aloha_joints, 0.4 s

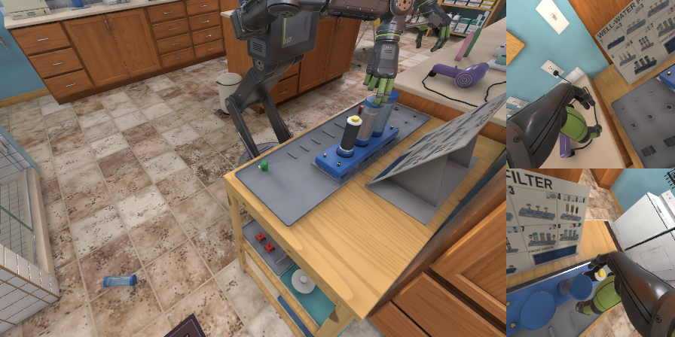R joints 115 17 -112 79 -89 90 -69, 559 -107 1022, -10 14 -99, 59 -79 -17, 73, tips 15 3 125, 24 91 125, 6 91 125, -10 40 66, -21 39 59. L joints 103 71 -87 113 74 -73 43, 496 321 1048, 4 0 -100, -100 0 -4, 41, tips 15 -19 124, 23 -74 126, 6 -75 126, -10 -40 66, -22 -39 60. Torso joints 386. Base. Camera 862 -816 1379, -57 42 -70, 62 78 -3
[1.804, 1.245, -1.521, 1.964, 1.286, -1.274, 0.755, 0.42, 0.015, -0.019, 0.124, 0.023, -0.074, 0.126, 0.006, -0.075, 0.126, -0.010, -0.040, 0.066, -0.022, -0.039, 0.060, 2.011, 0.292, -1.960, 1.383, -1.554, 1.574, -1.209, 0.76, 0.015, 0.003, 0.125, 0.024, 0.091, 0.125, 0.006, 0.091, 0.125, -0.010, 0.040, 0.066, -0.021, 0.039, 0.059, 0.386, 0.000, 0.000, 0.000]

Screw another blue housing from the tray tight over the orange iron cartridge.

[1.802, 1.246, -1.522, 1.964, 1.284, -1.271, 0.755, 0.42, 0.015, -0.019, 0.124, 0.024, -0.075, 0.126, 0.006, -0.075, 0.126, -0.010, -0.040, 0.066, -0.021, -0.039, 0.059, 1.973, 0.468, -1.879, 1.515, -1.620, 1.258, -2.036, 0.76, 0.016, 0.002, 0.125, 0.024, 0.091, 0.125, 0.006, 0.092, 0.125, -0.010, 0.040, 0.066, -0.021, 0.039, 0.059, 0.387, 0.000, 0.000, 0.000]
